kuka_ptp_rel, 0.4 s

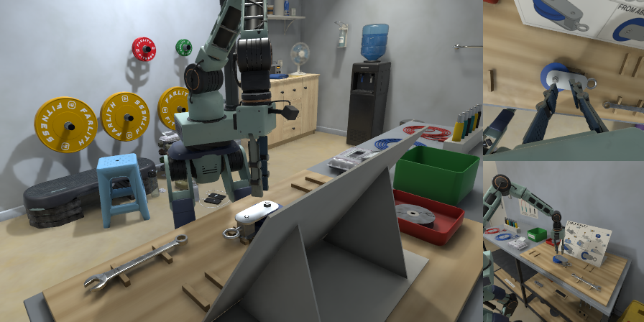R joints -29 38 -40 98 31 49 107, 562 -2 123, 8 -1 -100, 76 -64 7, 30. Torso joints 343. Base. Camera 1168 -242 424, -89 29 -35, 32 95 -4

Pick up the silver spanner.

PTP_REL {A1 11.01, A2 -7.08, A3 11.01, A4 8.12, A5 -5.21, A6 -16.25, A7 -42.07}
GRIP(31.5)
